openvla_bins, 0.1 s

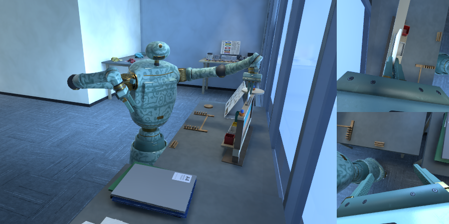R -208 -30 1315, 46 82 34, 7 35 -93, 110. L 520 -126 1458, -16 99 5, -91 -17 38, 4. Base. Camera 744, 2 -94 -35

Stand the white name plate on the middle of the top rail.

128 128 128 128 128 128 255 128 128 128 129 130 128 1 128 128 128
